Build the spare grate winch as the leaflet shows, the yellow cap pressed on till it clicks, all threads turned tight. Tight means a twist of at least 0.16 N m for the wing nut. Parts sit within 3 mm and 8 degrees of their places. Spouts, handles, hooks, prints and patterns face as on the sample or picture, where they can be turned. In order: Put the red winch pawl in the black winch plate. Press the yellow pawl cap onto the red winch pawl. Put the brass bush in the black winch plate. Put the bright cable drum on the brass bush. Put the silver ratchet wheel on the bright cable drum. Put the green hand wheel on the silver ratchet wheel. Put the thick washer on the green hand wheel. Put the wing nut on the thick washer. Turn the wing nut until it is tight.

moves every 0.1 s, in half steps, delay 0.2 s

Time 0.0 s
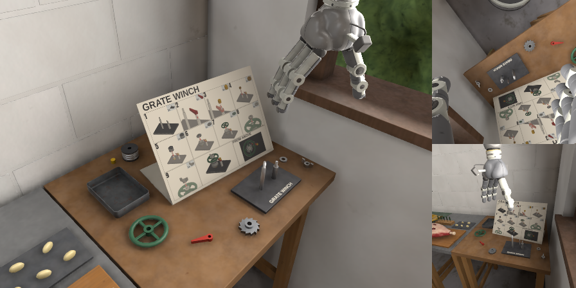C537 R555583407500600500402500482152t500408676i530590678m500590678r470590678e578491314

hold
Ri500503499r500503499
Ri500513494r500513494
Ri500520490r500520490
Ri500528482r500528482
Ri500522485r500522485
Ri500515489r500515489
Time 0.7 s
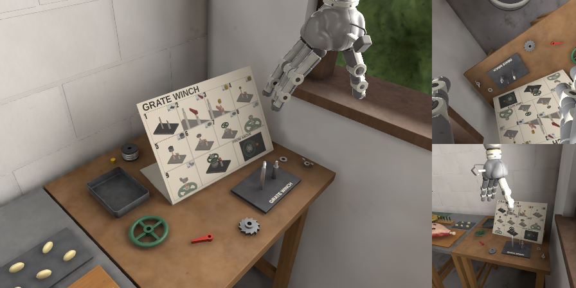C537 R555583407500600500402500482152t500408676i530605671m500590678r470605671e578491314

Ri500507494r500507494
hold
Rt500501500i500501499m500499500r500501499
R500498500t500509500m500491500
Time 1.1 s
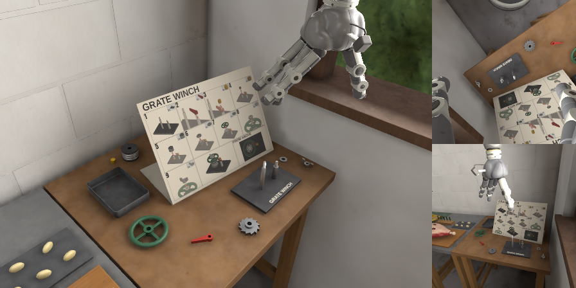C537 R555583407500600500402500482152t500407676i530622660m500590678r470622660e578491314

R500494500t500512500m500488500
R500492500t500511500m500489500
R500496500t500509499m500490499
Rt500508499m500489499
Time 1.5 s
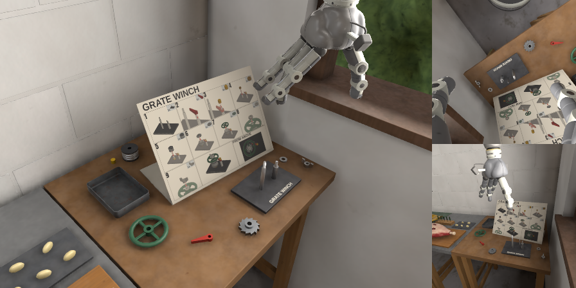C537 R555582407500600500402500482140t500417677i530622659m500580679r470622659e578491314

Rt500507500m500489500
Rt500506500m500488500
Rt500507500m500488500
Rt500508500m500488500
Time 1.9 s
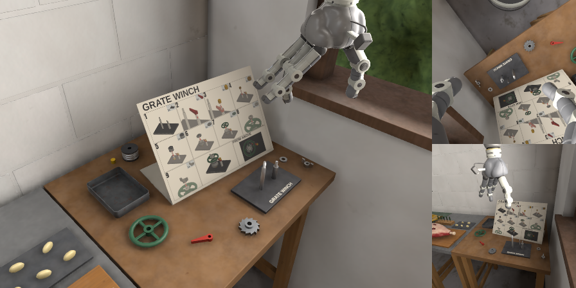C537 R555582407500600500402500482116t500426676i530623659m500565678r470623659e578491313

Rt500508500m500488500
Rt500509500m500488499
Rt500509500m500488494 B501500500
Rt500509499m500488488 B509500498
